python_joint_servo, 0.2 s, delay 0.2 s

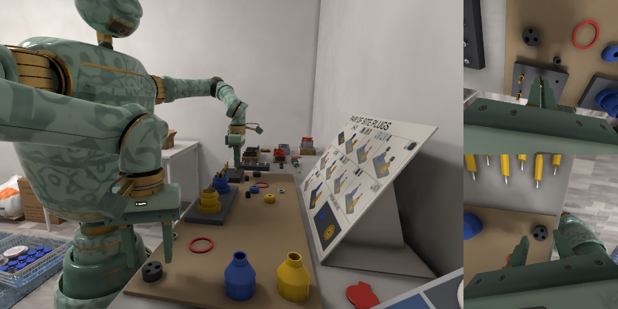R joints 101 72 -111 131 102 -88 157, 369 -303 49, 1 0 -100, -94 -34 -1, 49. L joints 111 55 -118 120 110 -83 89, 426 249 67, 0 0 -100, -1 -100 0, 5. Torso joints 272. Camera 572 -614 303, -19 96 -22, 98 19 -1
right.servo_j([1.765, 1.253, -1.945, 2.281, 1.779, -1.539, 2.739])
right.gripper.move(0.049)
left.servo_j([1.942, 0.955, -2.064, 2.102, 1.913, -1.451, 1.545])
left.gripper.move(0.005)
torso.move(0.272)

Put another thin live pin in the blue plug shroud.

left.servo_j([2.068, 0.971, -2.037, 2.136, 2.071, -1.553, 1.564])
left.gripper.move(0.000)
